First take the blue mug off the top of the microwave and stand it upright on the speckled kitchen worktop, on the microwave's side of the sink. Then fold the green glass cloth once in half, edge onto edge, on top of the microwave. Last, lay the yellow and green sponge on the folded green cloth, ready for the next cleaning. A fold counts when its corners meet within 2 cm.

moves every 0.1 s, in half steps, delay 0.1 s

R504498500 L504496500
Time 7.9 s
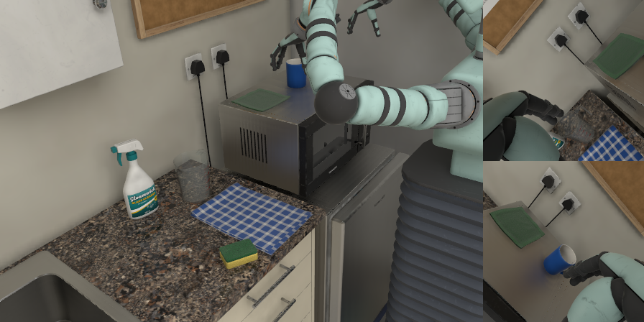C529 R591597623500600500423500564080t513490603i518589604m503590605e665571655 L525599552500600500577500436081t513510603i518411604m503411605e542594473

Lt500501500i500498500
Lt500507497i500492496m500495498
Lt500513493i500486493m500489494
Lt499517489i500482487m500482488
Lt499515489i500485489m500487490
Lt499510492i500490492m500491493
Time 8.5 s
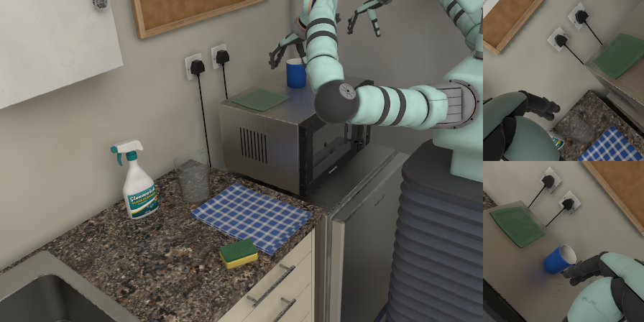C529 R591597623500600500423500564080t513490603i518589604m503590605e665571655 L525599552500600500577500436081t513522598i518400599m503401600e542594473

Lt499505495i500495495m500494495
hold
Lt501500499i500501500m500499499
L504502511504498498500t502495504i500506504m500505504
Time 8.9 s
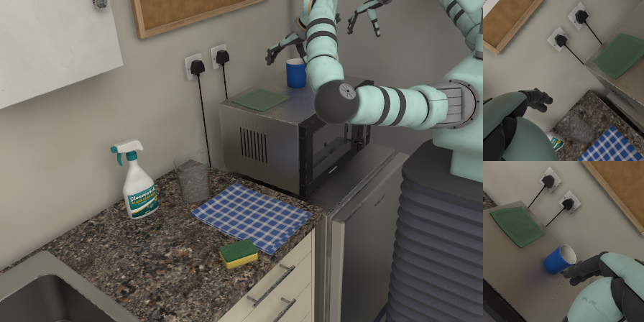C529 R591597623500600500423500564080t513490603i518589604m503590605e665571655 L525599552500600500577500436081t511531590i518391591m503390592e542594473

L506506531507496496500t501491508i500505504m500505504
L508512553512496493500t501496504i500505504m500505504
L511520571518494490500t500498502i500504503m500505504
L514524584521492489500i500504503
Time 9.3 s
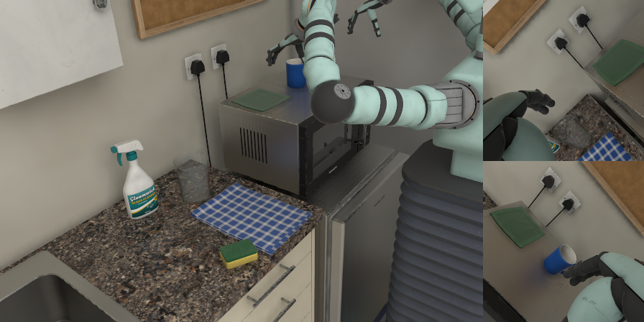C529 R591597622500600500423500564080t513490603i518589604m503590605e665571655 L526601559503600506578501438081t513525595i518396594m503395595e539595478

L513526591524490489500t500499500
L514526593526490488500t500497501m500502501e479542566
L514526593526490488500t500498501m500501500
L514526593526490488500t500494503i500504502m500503501
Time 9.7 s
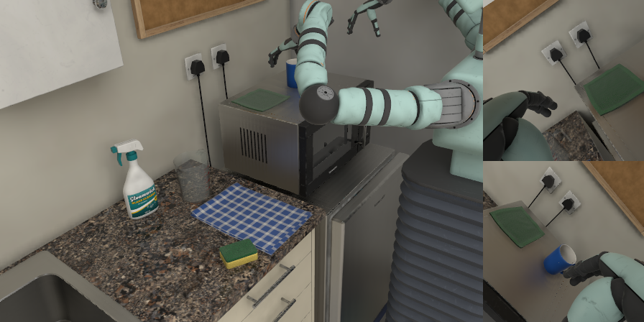C529 R591597623500600500423500564080t513490603i518589604m503590605e665571655 L528607576510597520582503443081t513525595i518399597m503398598e535602491

L514528593525490487500t500501500i500500501m500500501
L514528593525490487500t500499501i500502501m500501501
L515528594526492488500t500490504i500508503m500504501
L515528594526492488500t500500501i500499499m500500499
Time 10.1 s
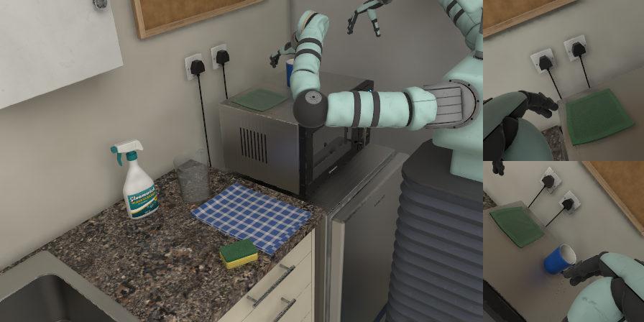C529 R591597623500600500423500564080t513490603i518589604m503590605e665571655 L531614601519590540587504451081t513522597i518400598m503400599e533610505

L514528593526490488500t500502499
L514528593527488487500m500497499
L514528593527490487500i500498499
L514528593526490488500
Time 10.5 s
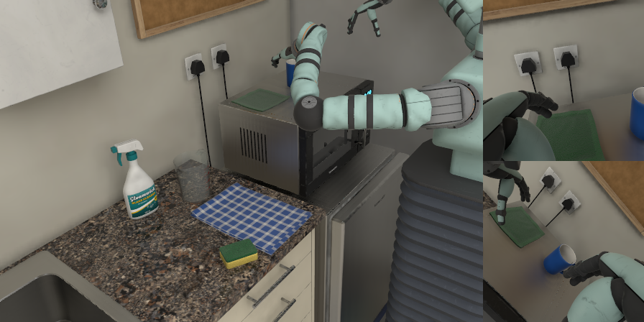C529 R591597623500600500423500564080t513490603i518589604m503590605e665571655 L533620622524578558591504458081t513521598i518400598m503400598e535620520

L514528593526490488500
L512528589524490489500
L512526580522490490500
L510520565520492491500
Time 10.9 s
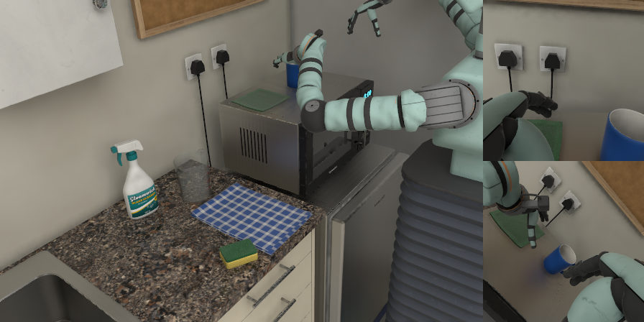C529 R591597623500600500423500564080t513490603i518589604m503590605e665571655 L536627643526564572594502465081t513522597i518400597m503399598e542629535

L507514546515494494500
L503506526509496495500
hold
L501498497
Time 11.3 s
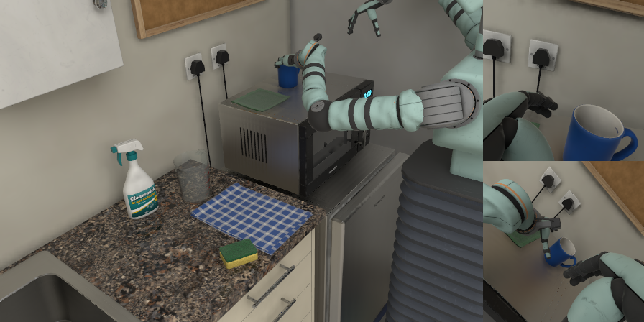C529 R591597623500600500423500564080t513490603i518589604m503590605e665571655 L537630655526555579595500469081t513522597i518400597m503399598e547632543

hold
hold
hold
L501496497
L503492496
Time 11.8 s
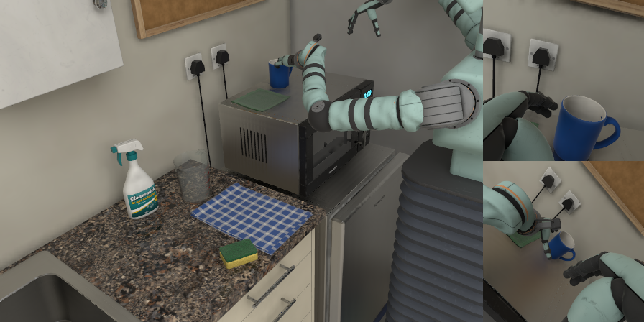C529 R591597623500600500423500564080t513490603i518589604m503590605e665571655 L537630655526555580595500469081t513522597i518400597m503399598e547633543

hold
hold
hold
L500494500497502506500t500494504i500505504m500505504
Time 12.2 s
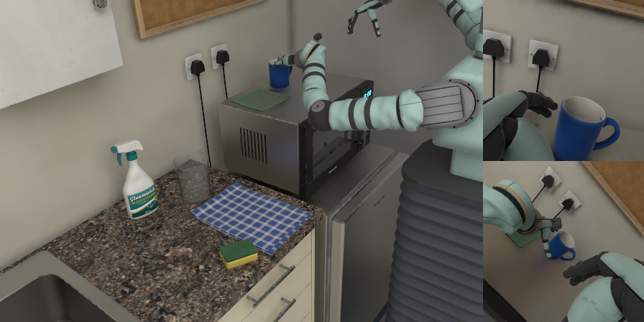C529 R591597623500600500423500564080t513490603i518589604m503590605e665571655 L537630655526555580595500469081t513522597i518400597m503399598e547632543

L499492503493504513500t500488507i500511507m500511507
L500488504490506519500i500512507m500512506
L501486506488506525500i500515505m500513504
L499486507488508527500t500491502i500514502m500512501
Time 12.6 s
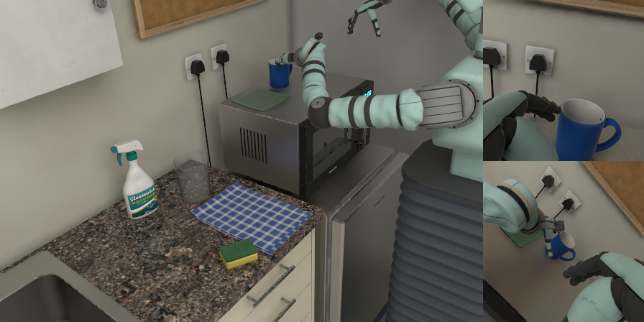C529 R591597623500600500423500564080t513490603i518589604m503590605e665571655 L537629656523560576594507466081t513513602i518408603m503408604e547630544

L499484507486510528500t500489502i500510501m500512501
R501496497 L499484507484508529500t500491501i500510500m500512500
L499484507484508529500t500496500i500512500m500512500
L499484507484510529500t500495500i500511500m500512500
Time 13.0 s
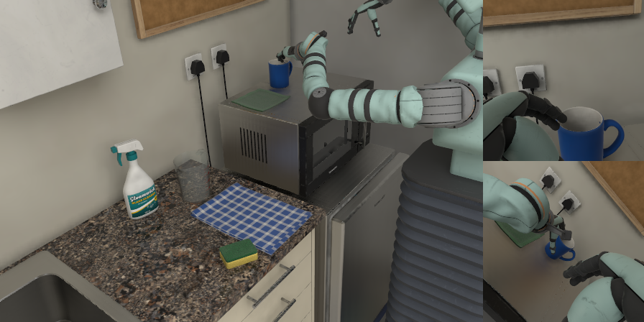C529 R591597623500600500423500564080t513490603i518589604m503590605e665571655 L536627658513572568588522459067t513502605i518422605m503422606e548624547

L500484509486510528500t500490500i500504500m500505500
L500486509486508528500t500488500i500504500m500505500
L499486507484508529500t500489500
L499484507484510529500t500494500i500508499m500505499
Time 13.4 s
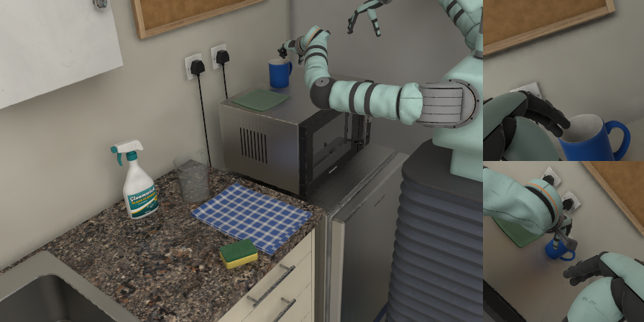C529 R591597623500600500423500564080t513490603i518589604m503590605e665571655 L535625660501582558579535449049t513493605i518432605m503432606e550618551

L500484509486510528500t499500500i500501500m500501500
L500486509487508530500t500497500i500502500m500501500
L501486506487508530500t500499500i500497500m500499500
L501488506485508526500m500499500
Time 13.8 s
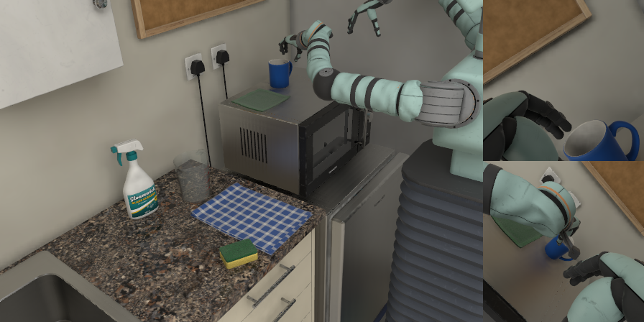C529 R591597623500600500423500564080t513490603i518589604m503590605e665571655 L534622662485586548565545439040t512488605i518436605m504435605e552613554

L500488504487508523500
L502490504492506518500
L501492502493504513500
L502494499497502506500
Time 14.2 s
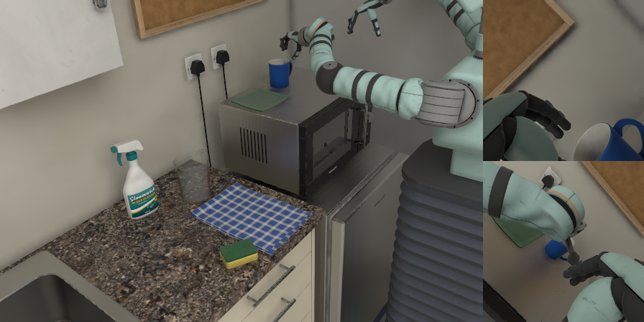C529 R591597623500600500423500564080t513490603i518589604m503590605e665571655 L534620664472587541553550431040t513487605i518434605m503435605e555610557

L501496497
hold
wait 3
L502498495
hold
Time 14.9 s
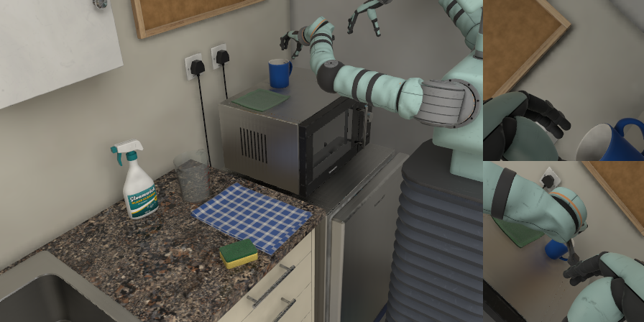C529 R591597623500600500423500564080t513490603i518589604m503590605e665571655 L534620664470587540551550430040t513487605i518434605m503434605e555609557

hold
hold
L494512506504500503500t500498500e504500503
L487530514507500505500t500492499i500505500m500503500e507514510
L485540518507500505500t500497500i500502500m500502500e512524514
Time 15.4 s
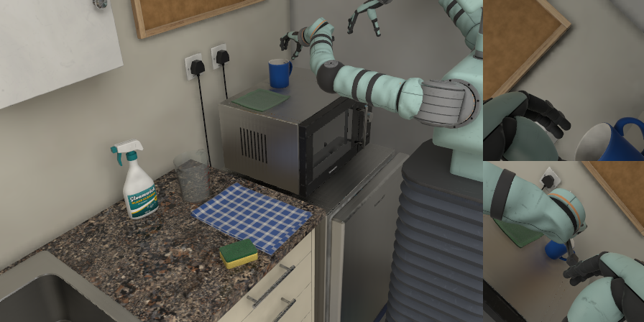C529 R591597623500600500423500564080t513490603i518589604m503590605e665571655 L533622665470586541551551431040t513487605i518434605m503434605e555609557

L485546518507500505500t500496500i500504500m500505500
L490548510t500495500i500503500m500502500
L495546503t501483496i500511498m500506499
L499542498t500499500i500501500m500501500
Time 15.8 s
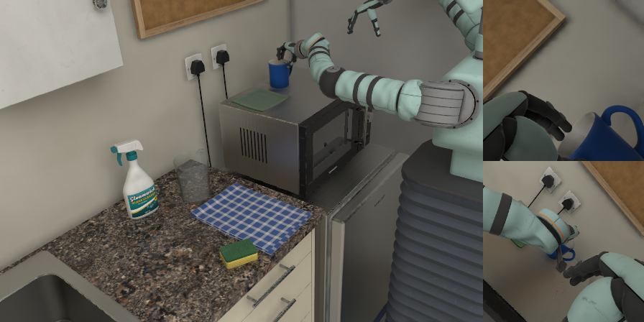C529 R591597623500600500423500564080t513490603i518589604m503590605e665571655 L530632669467583545549556433031t513482605i518438605m504438605e557615559

L501532497i500500501m500501500
L501518497t499509501
L501504497t500505500
Lt500502500
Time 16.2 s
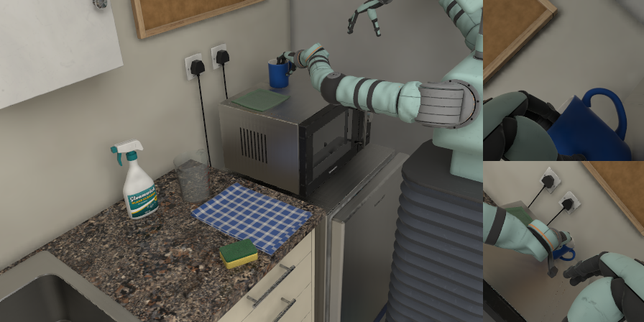C529 R591597623500600500423500564080t513490603i518589604m503590605e665571655 L529640670467583545549556433026t513479604i518441606m504440605e558619560

Lt500497500i500504499m500502500
Lt500496500i500507499m500505500
Lt500496500
Lt500496500i500504500m500505500
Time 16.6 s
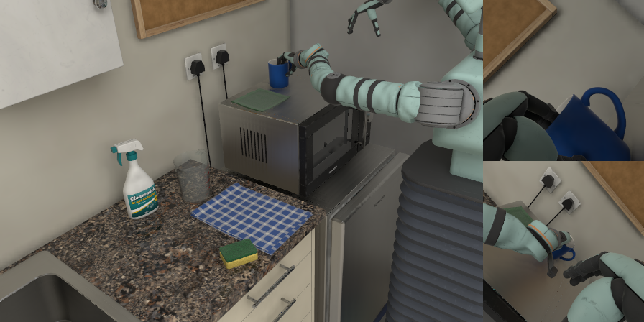C529 R591597623500600500423500564080t513490603i518589604m503590605e665571655 L529640670467583545549556433022t513479604i518445605m504443605e558619560

Lt500497500i500504500m500505500
Lt500497500m500505500
Lt500497500i500504500m500505500
Lt500496500i500504500m500505500
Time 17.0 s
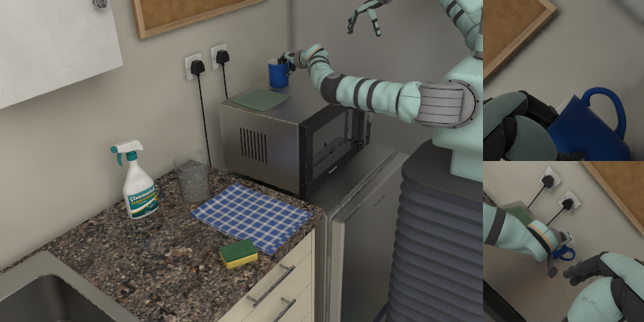C529 R591597623500600500423500564080t513490603i518589604m503590605e665571655 L529640670467583545549556433014t513475604i518450605m504449605e558619560

Lt500498500i500504500m500505500
Lt500501500i500504500m500505500
Lt500502500i500499500m500505500
Lt500494499i500503499m500501499
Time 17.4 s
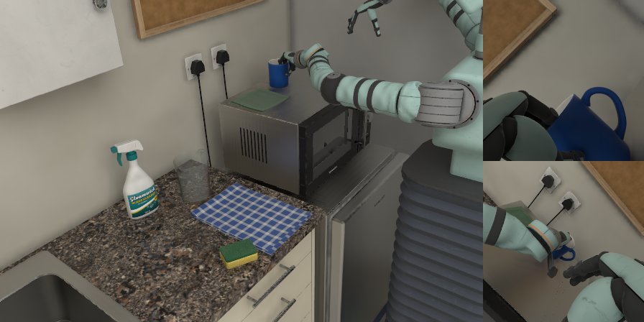C529 R591597623500600500423500564080t513490603i518589604m503590605e665571655 L529640670467583545549556433009t513475604i518453606m504454605e558619560

Lt502482494i499510495m500504497
Lt503472488i499518492m500507495
Lt504470486i499518491m501509495
Li500515493m501510495
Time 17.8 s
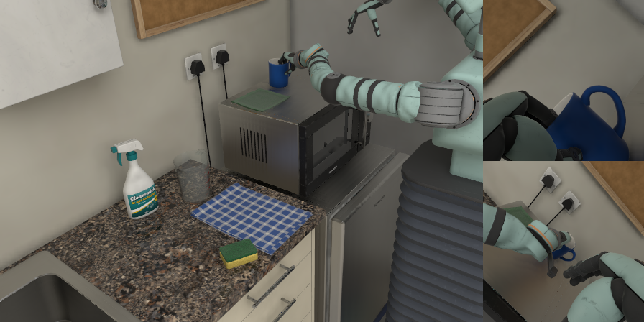C529 R591597623500600500423500564080t513490603i518589604m503590605e665571655 L529640670467583545549556433001t512470603i516457603m503456604e558619560

Lm501510495
Li500516492
hold
hold
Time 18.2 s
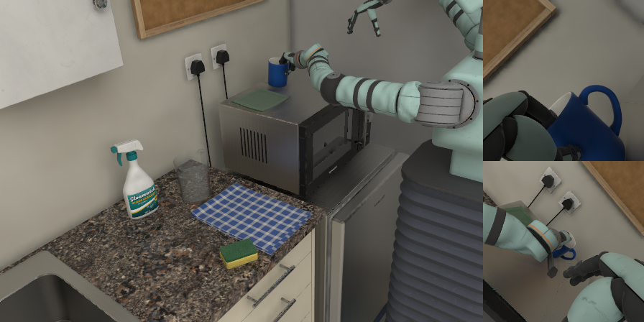C529 R591597623500600500423500564080t513490603i518589604m503590605e665571655 L529640670467583545549556433000t513469604i516457604m506457604e558619560

hold
hold
L502492495
hold
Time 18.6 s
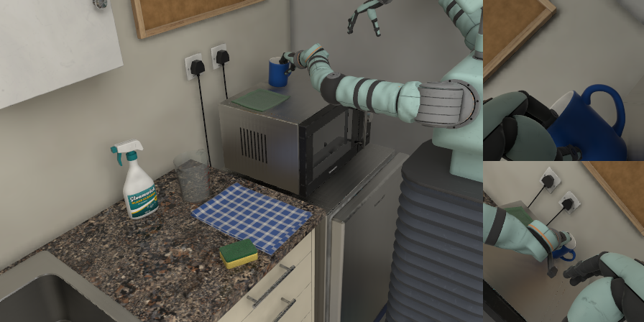C529 R591597623500600500423500564080t513490603i518589604m503590605e665571655 L529640670467583545549556433000t513469604i517458604m506457604e558619560

hold
hold
L505474488t504473486i499514493m498510494
L506452481
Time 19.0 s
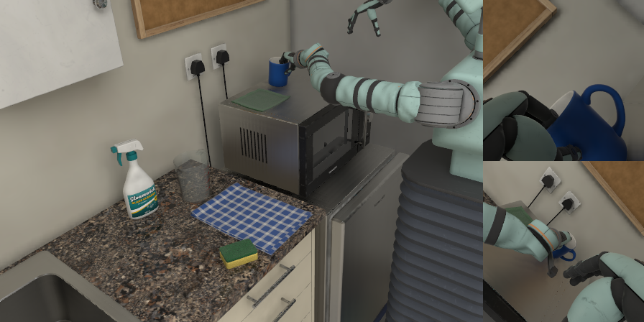C529 R591597623500600500423500564080t513490603i518589604m503590605e665571655 L529639670467583545549555433000t513469604i517458604m506457604e558619559

L503442469
L498442455500496500500e469478469
L486454432499488498500e461484458
L475468416497482495500e457494446
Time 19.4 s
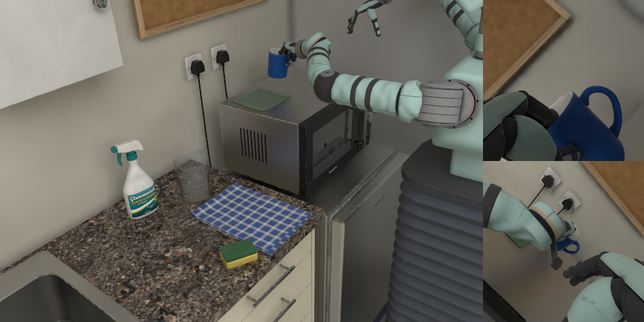C529 R591597623500600500423500564080t513490603i518589604m503590605e665571655 L529628662466583544551555434000t513469603i518457604m503457604e553615554

L464482405497480495500e456504440
L459492399497478495500e458508436
L459494399496478493500e464508433
L459494399494478494500e468504433
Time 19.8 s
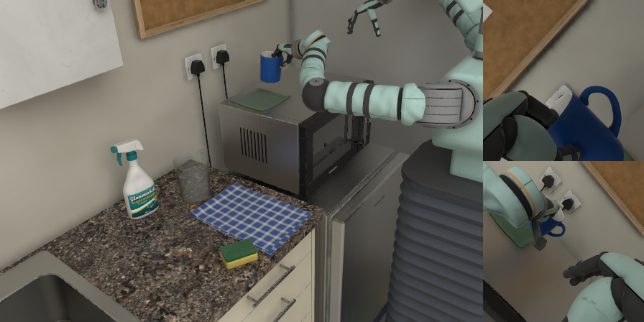C529 R591597623500600500423500564080t513490603i518589604m503590605e665571655 L521625642463586536563552442000t513469603i518457604m503457604e543615541

L459496399495478496500e472500436
L459496399497478495500
L459494399497478495500
L459494399494478494500
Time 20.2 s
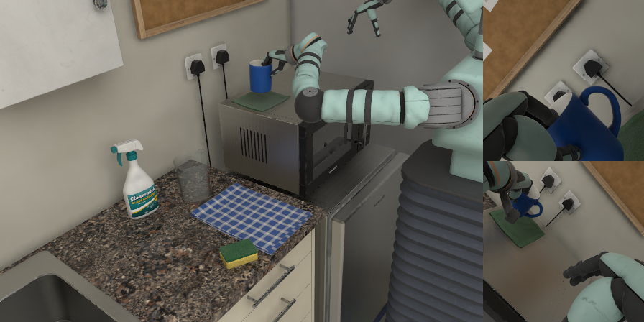C529 R591597623500600500423500564080t513490603i518589604m503590605e665571655 L512625620462588528573547451000t513469603i518457604m503457604e536616525

L457496400494476494500
L457498400495476496500
L456502403495478496500e494494435
L453508405496478493500e497490436
